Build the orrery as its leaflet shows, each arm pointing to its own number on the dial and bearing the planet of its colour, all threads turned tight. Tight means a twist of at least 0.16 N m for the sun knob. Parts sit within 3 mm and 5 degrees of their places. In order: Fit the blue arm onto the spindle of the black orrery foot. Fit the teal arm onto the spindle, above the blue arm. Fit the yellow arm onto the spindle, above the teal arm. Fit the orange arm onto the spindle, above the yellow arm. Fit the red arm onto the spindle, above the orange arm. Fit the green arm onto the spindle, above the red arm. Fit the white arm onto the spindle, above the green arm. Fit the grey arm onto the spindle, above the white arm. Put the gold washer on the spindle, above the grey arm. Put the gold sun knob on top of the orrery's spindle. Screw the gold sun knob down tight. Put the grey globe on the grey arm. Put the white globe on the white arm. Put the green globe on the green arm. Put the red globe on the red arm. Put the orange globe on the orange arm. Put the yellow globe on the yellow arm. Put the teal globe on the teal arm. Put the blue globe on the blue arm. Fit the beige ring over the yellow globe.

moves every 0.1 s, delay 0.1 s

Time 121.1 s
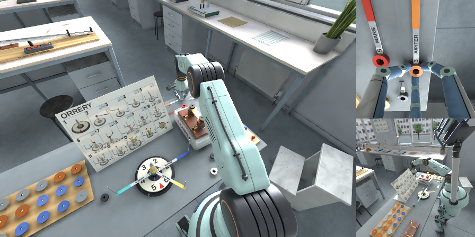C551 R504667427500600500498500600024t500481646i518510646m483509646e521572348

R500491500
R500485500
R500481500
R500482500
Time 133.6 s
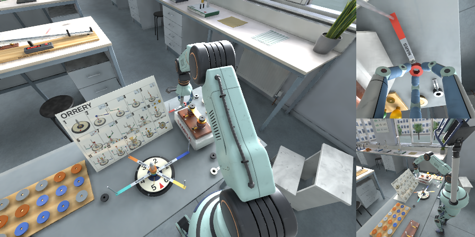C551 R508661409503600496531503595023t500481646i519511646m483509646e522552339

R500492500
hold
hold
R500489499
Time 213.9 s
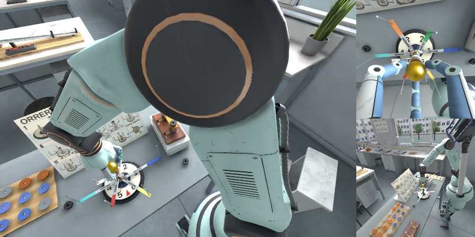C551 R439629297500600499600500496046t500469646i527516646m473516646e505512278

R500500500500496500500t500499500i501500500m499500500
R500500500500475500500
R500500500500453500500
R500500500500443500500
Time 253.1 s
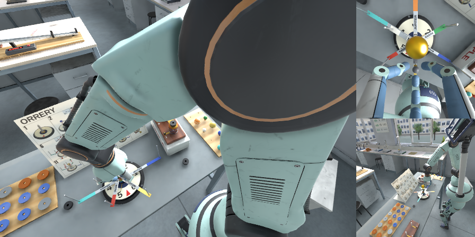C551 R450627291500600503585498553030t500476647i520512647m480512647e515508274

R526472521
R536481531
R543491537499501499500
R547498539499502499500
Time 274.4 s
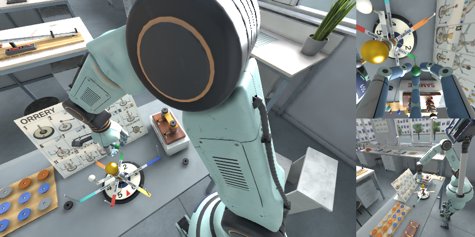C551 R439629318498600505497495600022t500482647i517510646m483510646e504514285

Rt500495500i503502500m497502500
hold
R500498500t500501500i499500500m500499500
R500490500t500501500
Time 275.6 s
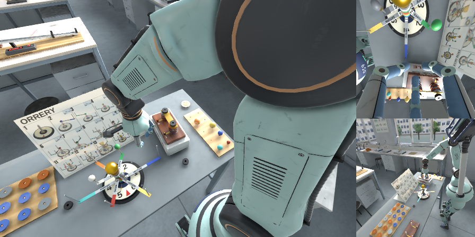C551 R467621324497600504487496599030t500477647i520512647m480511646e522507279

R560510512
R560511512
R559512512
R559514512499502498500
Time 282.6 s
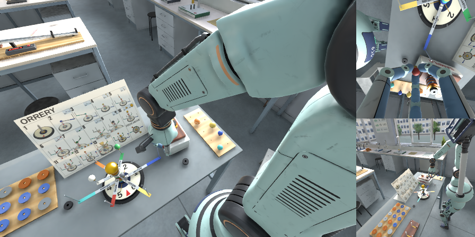C551 R481621311498600503465497594013t500486647i513507646m487508646e536503268

R452495462499495502500
R452496460499496502500
R453497458499496502500
R456499456499497502500
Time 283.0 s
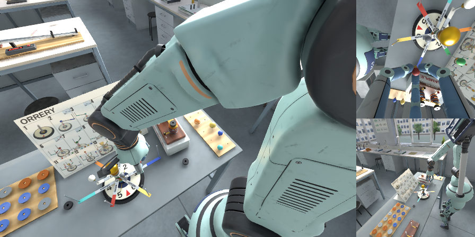C551 R463619296497600503460496592013t500486647i513507646m487508646e531504270

R458501455499498502500
R461505456499498501500
R466509460499498501500
R475512470
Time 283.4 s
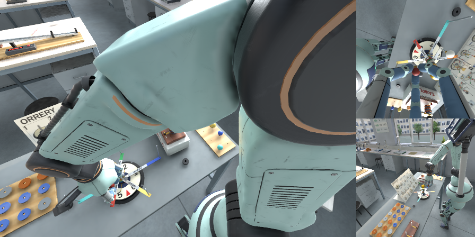C551 R446620277497600503457496590013t500486647i513507646m487508646e520506271

R485513482
R493509492
hold
hold
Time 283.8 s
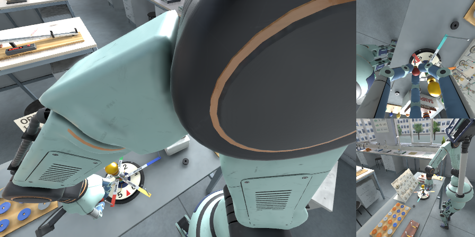C551 R440624270496600503456496590013t500486647i513507646m487508646e512508269

R500500500500500501500
hold
hold
R501503501501500499500
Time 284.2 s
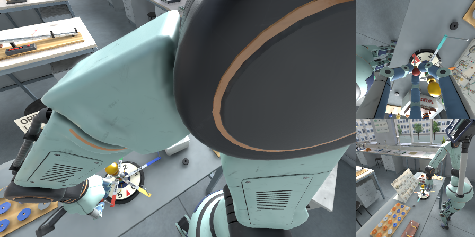C551 R440624270495600503456495590013t500486647i513507646m487508646e512508269

R502506501
R501507500501500499500
R500505500501500499500
R500504500
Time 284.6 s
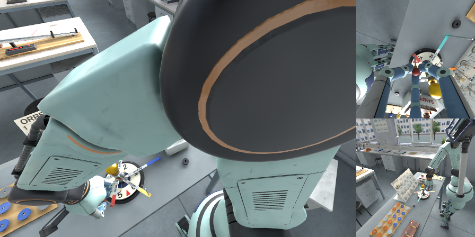C551 R441627271497600504456495590013t500486647i513507646m487508646e510508269

R500504500
R500503500
R500503500
hold
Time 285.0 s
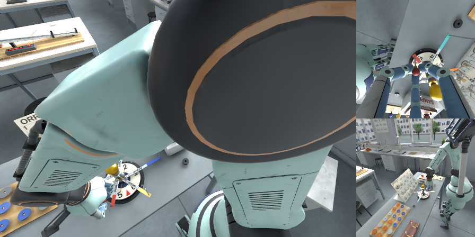C551 R441628271497600504456495590013t500486647i513507646m487508646e509509269

hold
hold
R500502500
R500503500499500500500i498498499m502498499
R500502500t500501500i499499500m501499500
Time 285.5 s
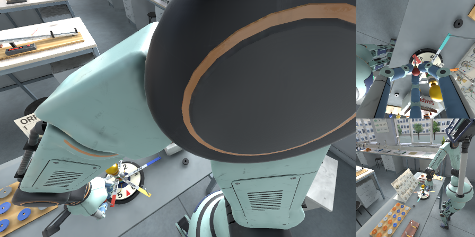C551 R441629271497600504456495590013t500486647i513507646m487508646e508509270

R500501500t500499500i501501500m499501500
Rt500497500i503502500m497502500
Rt500495500i504503500m496503500
Rt500493500i506503500m494503500
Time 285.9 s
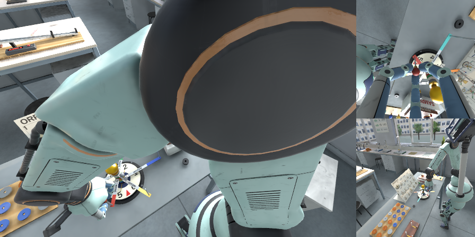C551 R441629271497600504456495590016t500485647i514508647m485508647e508509270

Ri504502500m497502500
hold
R500498500t500495500i504502500m496502500
R501490500t500490500i509505500m491505500
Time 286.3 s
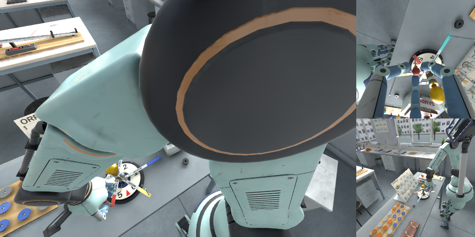C551 R441629271497600504456495590028t500478647i519511647m481511647e508509270

R502481502m492505500
R509477511
R517477522500500499500
R527480533
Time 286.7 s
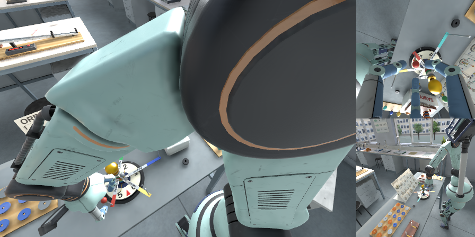C551 R443621274497600504456495590047t500469647i527516647m473516647e517506270

R533484541500501499500
R536488543500502499500
R537491545500502499500
R537493546500503499500
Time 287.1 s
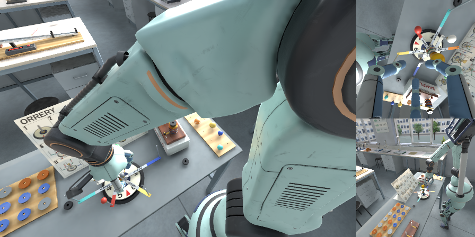C551 R456615289497600503457496590048t500468647i528516647m472516647e528504270

R538495545500504499500
R537497545500504499500
R537499545501504498500
R538501546501504498500
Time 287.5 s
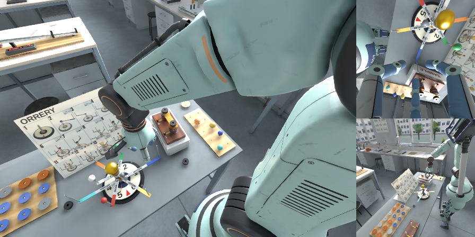C551 R474612311497600501463498593048t500468647i528516647m472516647e536503268

R538503547500505499500
R537505546500504499500
R537507547501503498500
R537510546501503498500
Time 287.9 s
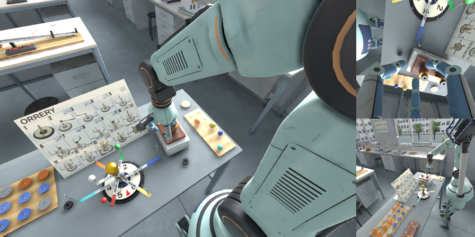C551 R490614332498600501468499595048t500468647i528516647m472516647e533504272

R537512545
R536515545500501499500
R535518544500500499500
R535523544500499498500
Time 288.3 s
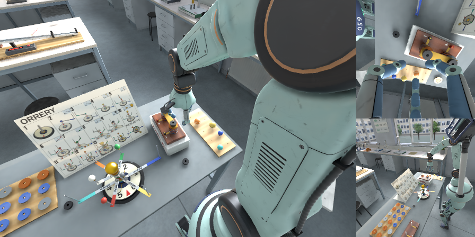C551 R504618349498600500470499596048t500468647i528516647m472516647e531506281

R534528542
R530535538501498499500
R526540534501497499500
R520544526501498499500
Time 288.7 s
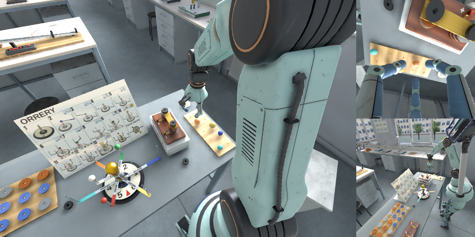C551 R519630366499600499469500595048t500468647i528516647m472516647e530512300

R513544517
R507537509501499500500
R503527504
R501514501
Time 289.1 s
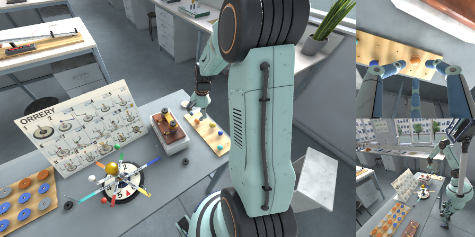C551 R525648374500600499466500594048t500468647i528516647m472516647e531522315

hold
hold
hold
R499512499
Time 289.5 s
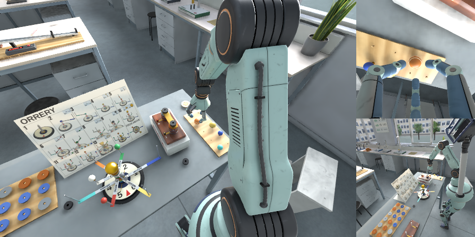C551 R526651375500600500466500594048t500468647i528516647m472516647e531523317

R499523498
R499524499
R500518500
R500510499
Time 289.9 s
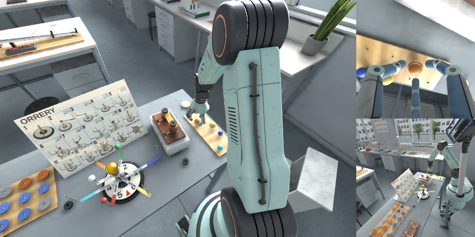C551 R525659374500600500466500594048t500468647i528516647m472516647e530527321

hold
hold
Rt500505500i495497500m504497500
hold
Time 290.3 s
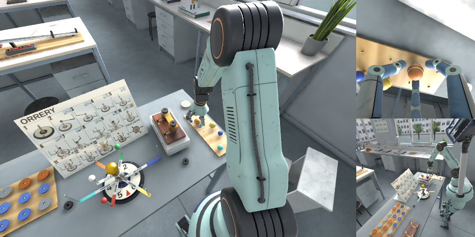C551 R525661374500600500466500594047t500468647i528516647m472516647e530528322

Rt500505500m504497500
Rt500505500i495497500m505498500
Rt500505500i495497500m505498500
Rt500505500i495497500m505498500
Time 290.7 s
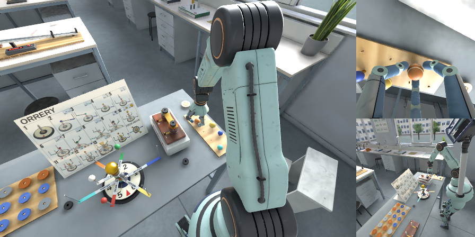C551 R525661374500600500466500594034t500475647i522513647m478513647e530528322

Rt500505500i495497500m505497500
Rt500503499i497498499m503498499
Rt500503498i495497497m505497497
Rt500503498
R500499500m504497498
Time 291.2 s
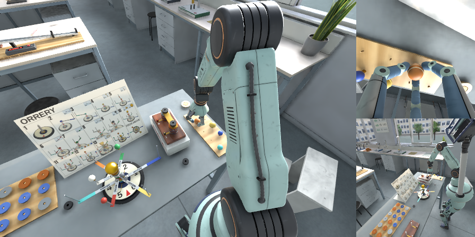C551 R525661374500600500466500594029t500477647i519511647m480512647e530528322

R500496500
R500491500
R500485500
R500481500i497498499
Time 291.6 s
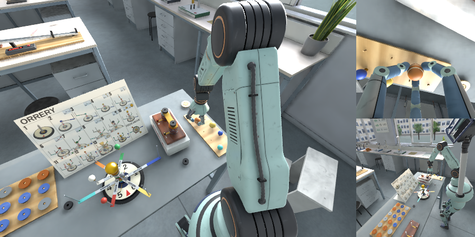C551 R525658374500600500466500594029t500477647i519511646m480511646e530527321

R500482500
R500485501
R500492500
hold
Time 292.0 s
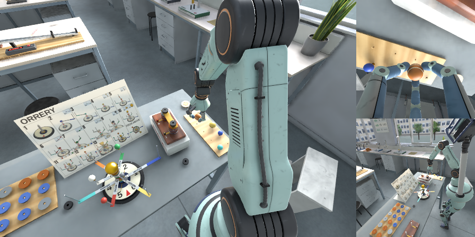C551 R525651374500600500466500594029t500477647i519511646m480512646e530523317

hold
hold
R499489500
R497477498
R491466494
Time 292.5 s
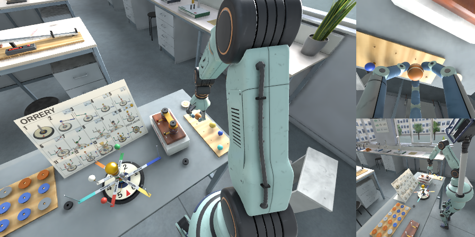C551 R525648374500600500466500594029t500477647i519511646m480512646e531521313

R484458490
R475457485
R466461481
R459468478
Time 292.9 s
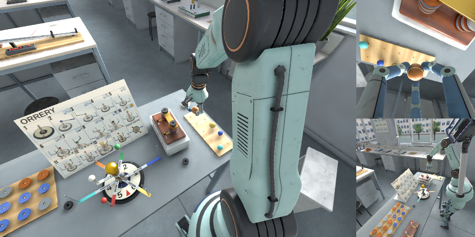C551 R516630369500600501466499594029t500477647i519511646m480512646e529512299

R455474476499499500500
R452479474500498500500
R451484473500498500500
R450488473499498501500
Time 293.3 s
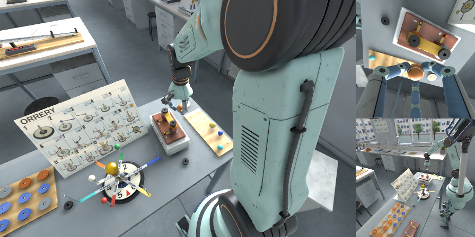C551 R499620360501600501465499594029t500477647i519511646m480512646e526509291

R449490473499498501500
R449493472
R449496472500499501500
R449498472500498501500
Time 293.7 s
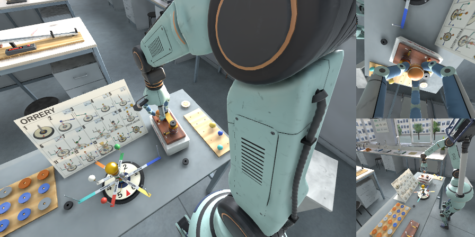C551 R477615347501600501462500593029t500477647i519511646m480512646e522509287

R448500472
R448502472
R448503472
R447504471499501501500
